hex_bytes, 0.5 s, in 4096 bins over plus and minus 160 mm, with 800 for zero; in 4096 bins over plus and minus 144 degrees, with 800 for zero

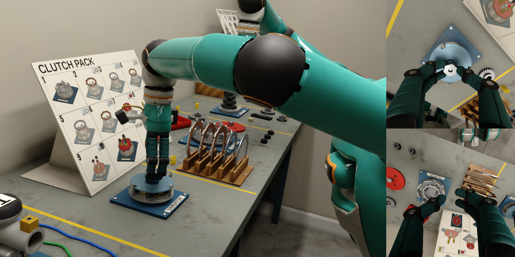R 151 203 1060, 0 100 0, -6 0 -100, 17, tips 0 -18 146, 12 16 147, -12 16 147. L -52 335 746, 0 100 0, -28 0 96, 18, tips 0 19 145, 12 -17 147, -12 -16 147. Base. Camera 406, 3 30 95, 100 -10 0

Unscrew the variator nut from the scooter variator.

800800800800800800DBD8008008008008008008008008008008008008027FD4B1FA08007EB7FC8008167F880080F7FE800800800
